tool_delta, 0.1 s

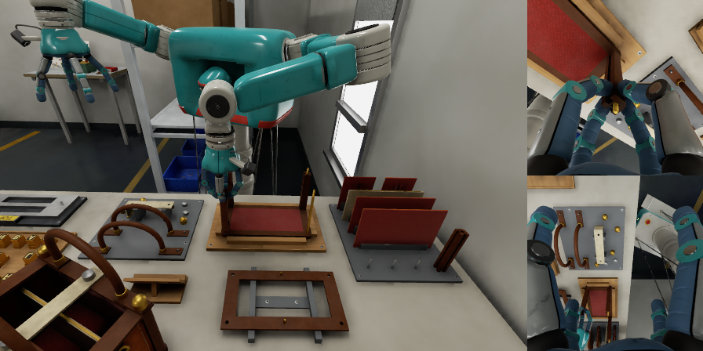R -420 146 586, 0 100 0, 71 0 71, 126, tips 0 -73 123, 72 0 123, 0 72 123, -72 0 123. L -85 339 460, -2 100 0, -1 0 -100, 11, tips 0 13 123, 12 0 122, 0 -12 123, -13 0 123. Base. Camera 1306, 1 53 85, 100 -3 0

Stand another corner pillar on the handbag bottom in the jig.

R500500500t500500500i500500500m500500500r500500500 L501500507500500500489t500491496i489501494m499512494r513501493 B500500500
